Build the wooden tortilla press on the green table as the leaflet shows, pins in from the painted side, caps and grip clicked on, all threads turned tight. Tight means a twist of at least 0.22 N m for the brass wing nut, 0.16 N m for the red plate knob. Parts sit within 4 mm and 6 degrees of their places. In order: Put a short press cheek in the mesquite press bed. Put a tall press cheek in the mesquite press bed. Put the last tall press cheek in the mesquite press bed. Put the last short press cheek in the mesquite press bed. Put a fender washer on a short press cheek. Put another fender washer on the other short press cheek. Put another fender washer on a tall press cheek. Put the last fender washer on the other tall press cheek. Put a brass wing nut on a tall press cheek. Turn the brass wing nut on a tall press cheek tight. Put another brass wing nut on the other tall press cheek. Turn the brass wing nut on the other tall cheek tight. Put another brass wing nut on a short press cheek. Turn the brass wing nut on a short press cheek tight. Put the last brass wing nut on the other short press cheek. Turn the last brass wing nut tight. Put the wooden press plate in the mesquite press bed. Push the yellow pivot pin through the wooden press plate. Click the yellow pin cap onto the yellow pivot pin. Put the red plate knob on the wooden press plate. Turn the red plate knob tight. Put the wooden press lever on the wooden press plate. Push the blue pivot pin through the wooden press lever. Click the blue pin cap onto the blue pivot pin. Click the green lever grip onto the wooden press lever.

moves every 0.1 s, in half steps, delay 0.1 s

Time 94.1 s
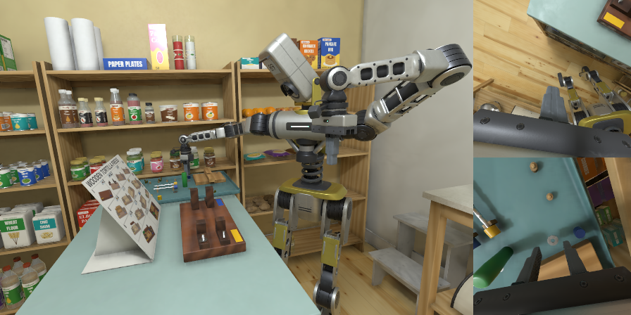C511 R421601616500600500502500600040e492537609 L564544416500600500457500590000e635483420

R504534501
R501536502
R498534500
R500530500
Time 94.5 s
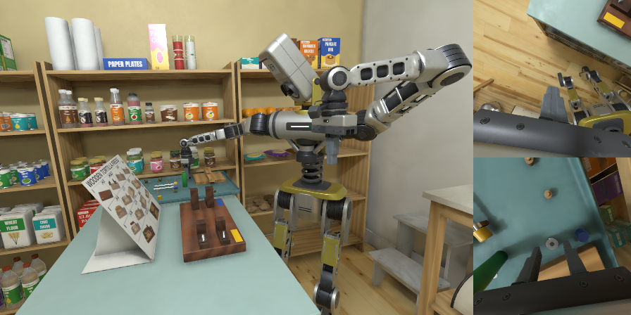C511 R421608617500600500502500600040e491538609 L564544416500600500457500590000e635483420

R500520500
hold
hold
R500502500500500500495
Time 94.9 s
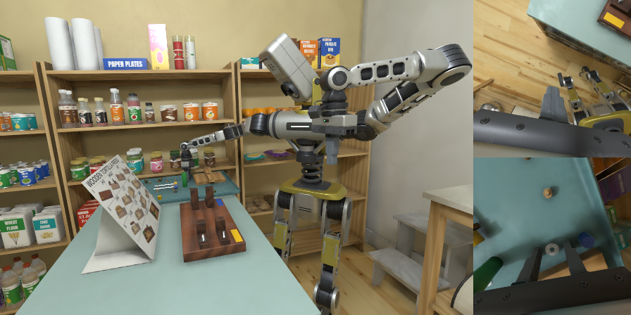C511 R421612617500600500502500600040e490539608 L564544416500600500457500590000e635483420

hold
R500502500500500500495
hold
R500502500500500500495
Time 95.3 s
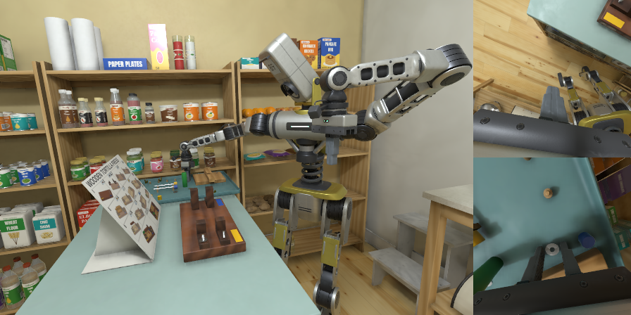C511 R421612616500600500502500600029e490539608 L564544416500600500457500590000e635483420

hold
R500502500500500500495
hold
hold
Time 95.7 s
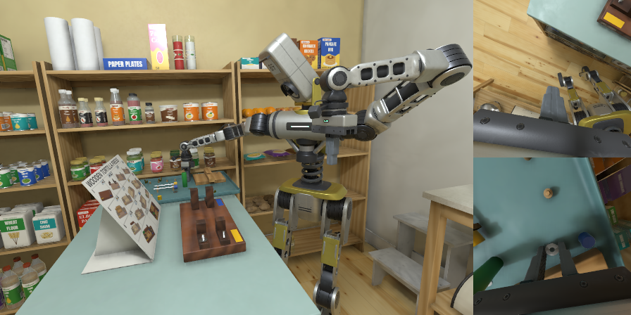C511 R421612616500600500502500600023e490539608 L564544416500600500457500590000e635483420

hold
R500470500500500500495e505494505
R499436498e512484509
R495410488500496500500e508476508
R488404474500494500500e497472503
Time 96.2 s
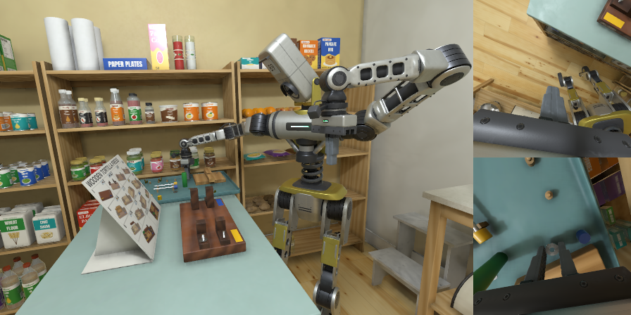C511 R421605616500600500502500600023e492538609 L564544416500600500457500590000e635483420

R476418449502488500500e485476494
R465436427502482500500e471482484
R457458411502478500500
R454476406502476500500
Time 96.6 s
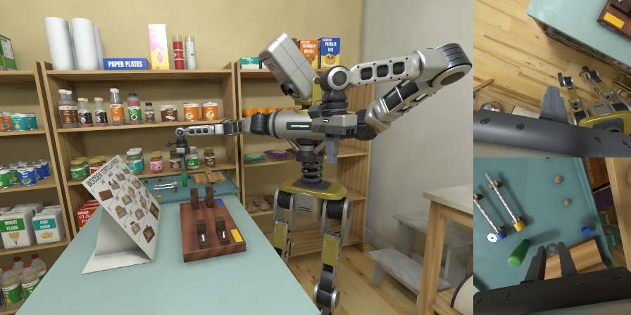C511 R416588607499600501493499600023e489533608 L564544416500600500457500590000e635483420

R455486402501474502500
R459490401501474502500
R464490398503474503500
R469490395501476502500
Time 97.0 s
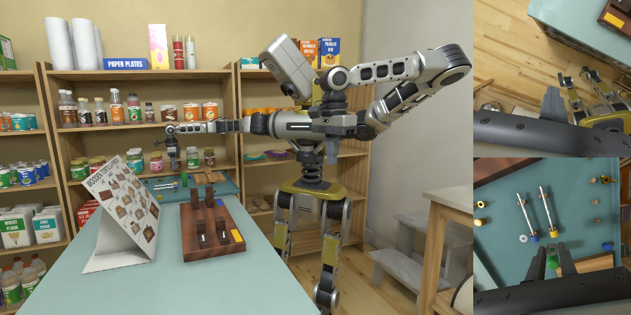C511 R407584586498600502475497597023e478529601 L564544416500600500457500590000e635483420

R473492394501476502500
R477492395502474500500
R484492393502474500500
R490494392500476500500
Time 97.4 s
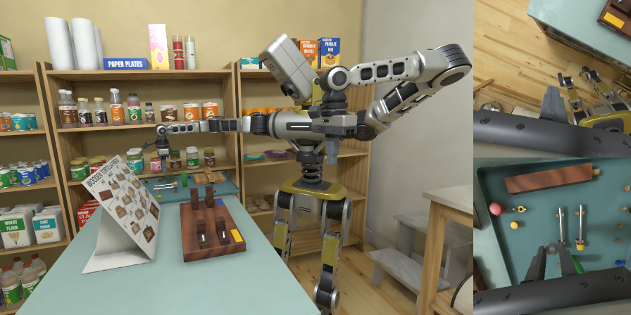C511 R400582564496600504458495590023e469526591 L564544416500600500457500590000e635483420

R496496392500476502500
R500498393501476502500
R505498392502474500500
R509498391500474500500e474484440 Le500500500
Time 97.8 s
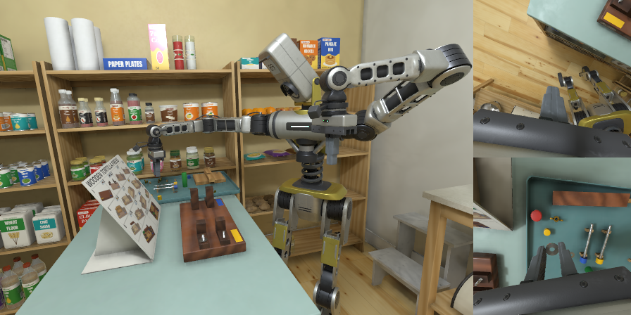C511 R399581541494600504442494581023e461524580 L564544416500600500457500590000e635483420

R517500393500476500500
R523498394500476500500
R528502396500474500500
R530502396500474500500
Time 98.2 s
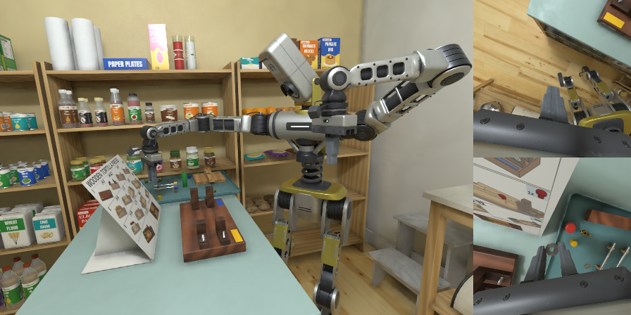C511 R402581517494600503428493569023e456522567 L564544416500600500457500590000e635483420

R536504398500476500500
R542504399500476498500
R547504403500476498500
R551504406500476500500
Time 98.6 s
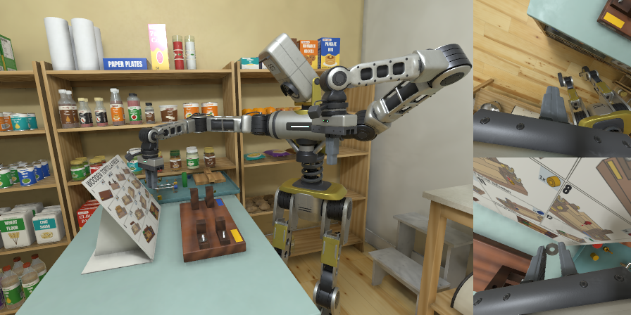C511 R410582495494600503416493554023e453521554 L564544416500600500457500590000e635483420

R557506407500476500500
R560506410500474498500e502490435
R565506413500474498500e504494435
R567504416500476498500e508496436
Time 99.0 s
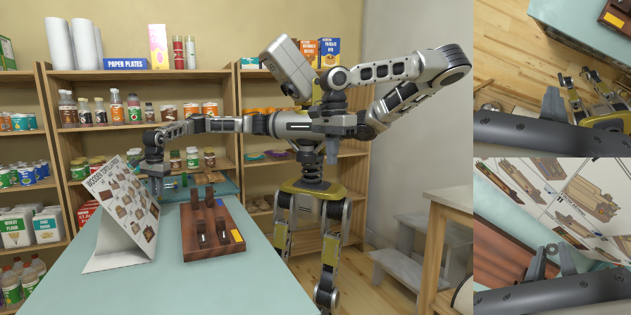C511 R422583475494600502408494538023e453520540 L564544416500600500457500590000e635483420

R574508420500476498500
R575506422499476498500
R581506426499476498500
R584506430499476498500
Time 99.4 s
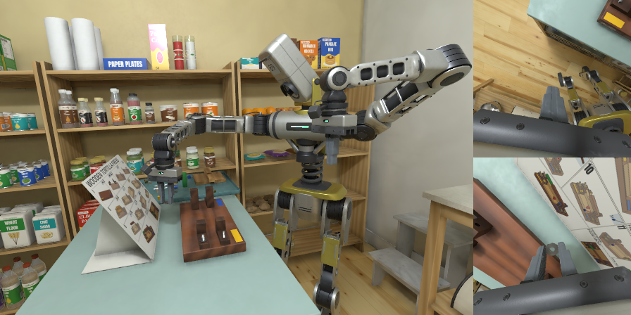C511 R437585458495600502402495521023e455520527 L564544416500600500457500590000e635483420

R587508435500476498500
R588508438500476498500
R591506443499476496500
R594506445499476496500
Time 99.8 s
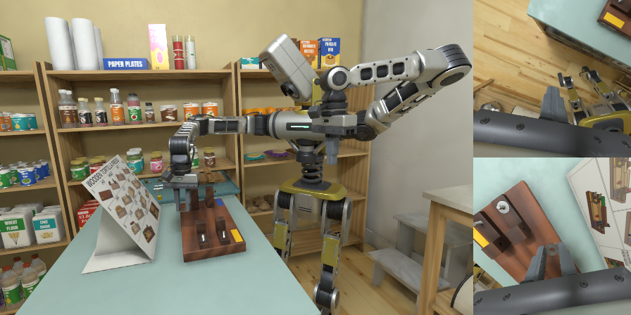C511 R455586444496600501400496503023e459521514 L564544416500600500457500590000e635483420

R598506448499476496500
R597508450500476498500
R590512455499478498500
R578518460499480498500
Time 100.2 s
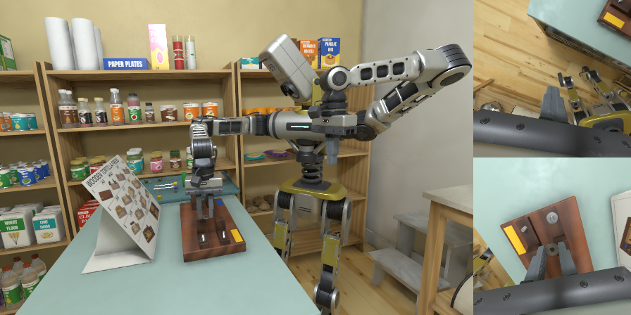C511 R476587432499600501401499485023e465522503 L564544416500600500457500590000e635483420

R552530474499488498500
R524538487
R505528497
R500510500500498500500
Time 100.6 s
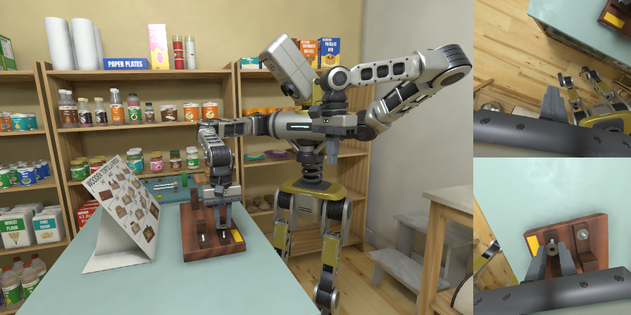C511 R487593426500600500403500476023e471526495 L564544416500600500457500590000e635483420

hold
R500498500500500500500
R500500500
R498502501
R498506501
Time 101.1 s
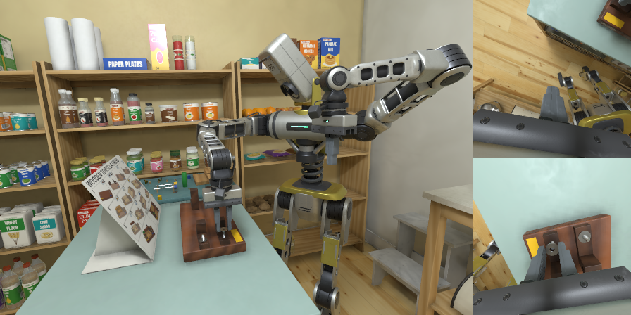C511 R487595426500600500403500475023e471527495 L564544416500600500457500590000e635483420

R500510502
R500510500
R500510500
R500512500
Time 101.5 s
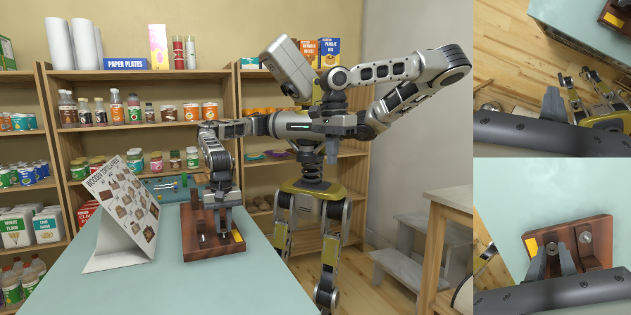C511 R487596426500600500403500475023e471527495 L564544416500600500457500590000e635483420

R500512500
R500510500
R500510500
R500510500
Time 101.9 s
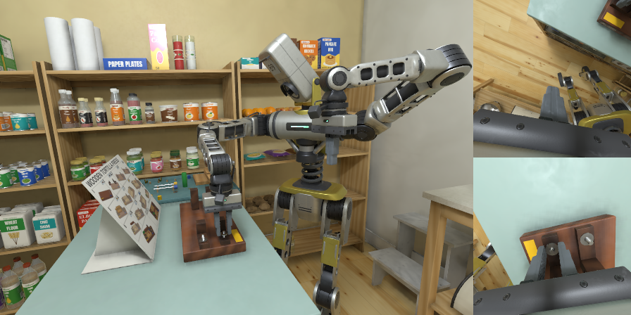C511 R487599426500600500403500475022e471529495 L564544416500600500457500590000e635483420

R500510500
R500510500
hold
hold
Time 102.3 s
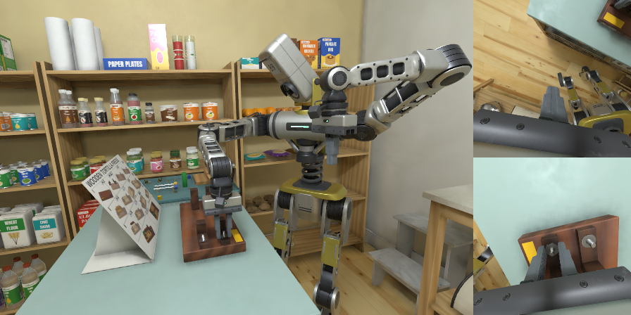C511 R487601426500600500403500475022e471530495 L564544416500600500457500590000e635483420

R500502500500500500512
hold
hold
hold
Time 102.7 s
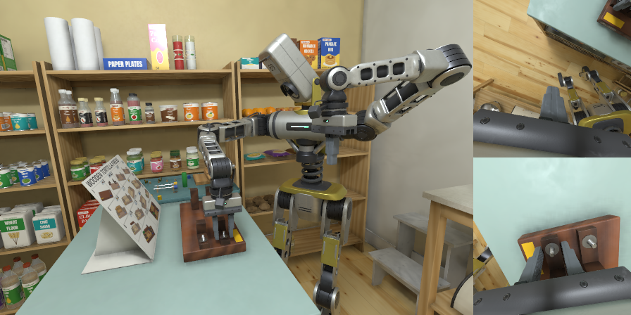C511 R487601426500600500403500475034e471530495 L564544416500600500457500590000e635483420

R500494500
R500466500e498474500
R494438507500504498500
R471424526500520494500
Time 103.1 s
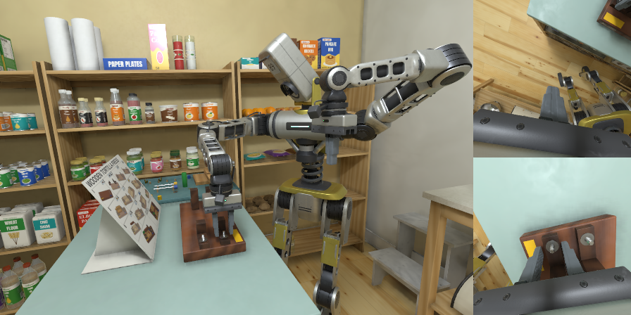C511 R487596426500600500403500476034e471528495 L564544416500600500457500590000e635483420

R448430551501536488506
R427454570502548484500
R417482582502554482500
R415498590504556483500
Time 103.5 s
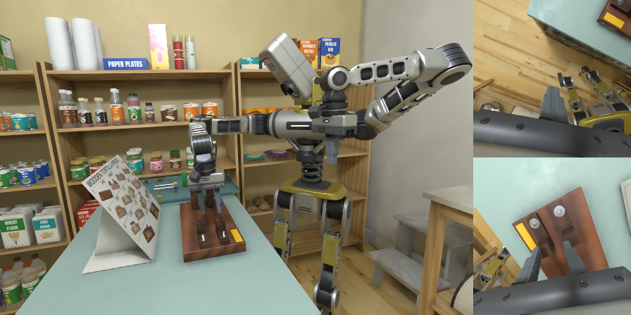C511 R475584438509600499400509503040e463521507 L564544416500600500457500590000e635483420

R421500593506556483500
R426500599506556485500
R431500602505556487500
R436500606507554487500
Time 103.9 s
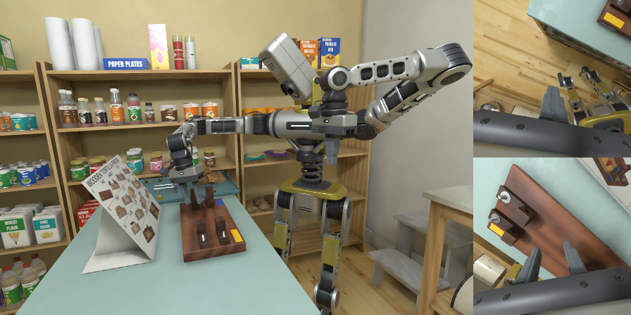C511 R458584459520598496412519544040e454523529 L564544416500600500457500590000e635483420

R440500608509554490500
R443500611510554492500
R448500615510552494500
R454500616510552494500
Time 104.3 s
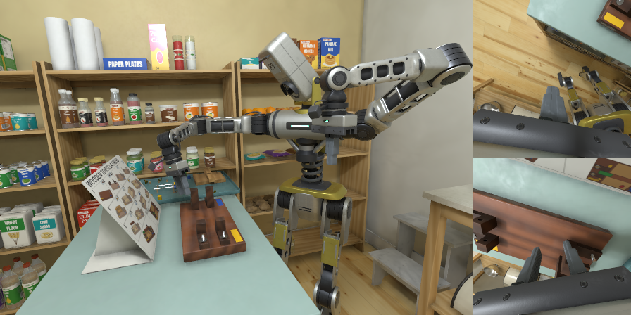C511 R446584482524597493438521576040e453524552 L564544416500600500457500590000e635483420

R456500617509552496500
R462500618509550498500
R465500621511550499500
R469500622512550501500
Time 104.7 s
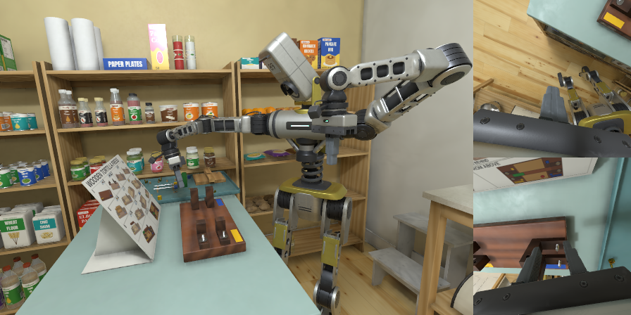C511 R437584507523597489472517594040e458524574 L564544416500600500457500590000e635483420

R473500623512550503500e550510581
R479500625512550503500e555514576
R483500626511550505500e560514571
R487500627513550507500e564514566
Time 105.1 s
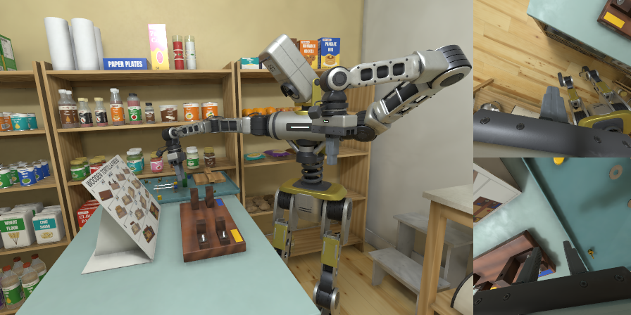C511 R432584534517598489509509599040e469526592 L564544416500600500457500590000e636484420

R490502628515552508500
R497504627514552510500
R501506626515550512500
R501518610514544512500
